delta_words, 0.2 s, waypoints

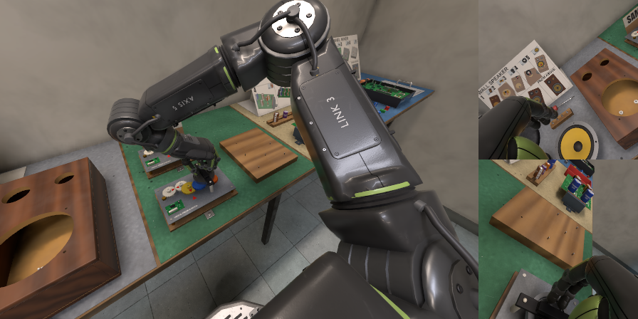R -103 351 346, 3 100 3, 87 -4 49, 18, tips 14 30 124, 24 62 126, 6 64 125, -10 42 57, -22 41 52. L -414 80 -79, 0 100 0, 55 0 -84, 96, tips 15 12 123, 21 -106 124, 4 -106 125, -13 -107 122, -28 -104 102. Base. Head -33 42. Camera 433, 0 67 74, 100 0 0

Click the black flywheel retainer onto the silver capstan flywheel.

R right 1 up 5 tipaway 1 open 15t501489500i500512500m500510500r500498505l501498505 L right 0 tipaway 0 B500500500 E501500
